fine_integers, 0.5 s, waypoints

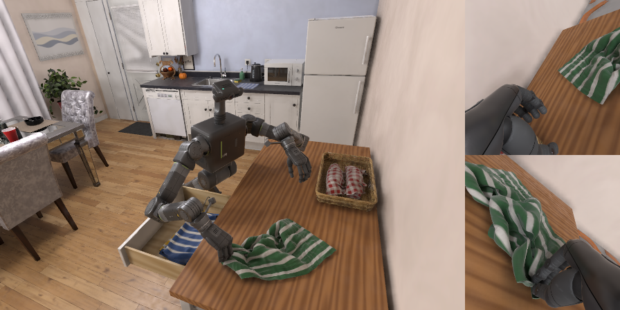R 502 -449 886, 14 3 -99, 97 21 14, 0, tips 15 37 125, 23 49 125, 5 50 126, -13 46 122, -28 49 109. L 527 -4 1012, 14 -3 -99, -94 30 -14, 47, tips 15 -16 124, 21 -78 125, 4 -78 125, -12 -78 122, -27 -81 109. Base. Camera 1010 -882 1674, -63 62 -48, 72 69 -6
50173,-44933,88594,19079,23748,1633,0,1456,3694,12523,2252,4881,12523,461,5012,12619,-1272,4650,12194,-2786,4890,10936,52680,-409,101237,-17974,24598,-1670,4704,1502,-1586,12449,2090,-7753,12532,405,-7828,12504,-1244,-7814,12165,-2750,-8054,10946,0,0,0

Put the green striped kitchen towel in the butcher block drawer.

45894,-45802,88522,20146,22906,1587,0,1738,5822,11753,2018,3863,12103,446,4351,12316,-1272,4643,12194,-2781,4886,10937,52236,-603,101236,-16924,25403,-1819,4707,1513,-1595,12451,2084,-7673,12518,409,-7833,12500,-1263,-7741,12156,-2742,-8064,10944,6,3,2
